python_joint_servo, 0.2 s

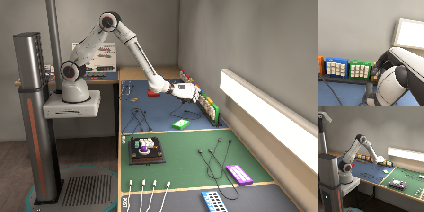R joints 15 35 114 -29 -47 67, 760 -31 82, 45 43 -78, 89 -25 37, 11, tips 24 44 155, 25 90 156, 9 62 105, -14 57 93, -30 55 84. Torso joints 498. Base. Camera 353 -1647 659, 12 93 -35, 99 -12 1
arm.servo_j([0.267, 0.605, 1.988, -0.504, -0.812, 1.165])
arm.gripper.move(0.011)
arm.move_thumb(0.024, 0.044, 0.155)
arm.move_index(0.025, 0.090, 0.156)
arm.move_middle(0.009, 0.062, 0.105)
arm.move_ring(-0.014, 0.057, 0.093)
arm.move_little(-0.030, 0.055, 0.084)
torso.move(0.498)
base.move(0.000, 0.000, 0.000)

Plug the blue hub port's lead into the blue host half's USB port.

arm.servo_j([0.324, 0.637, 1.881, -0.867, -0.819, 1.391])
arm.move_thumb(0.025, 0.044, 0.154)
arm.move_middle(0.009, 0.062, 0.106)
arm.move_little(-0.030, 0.056, 0.084)
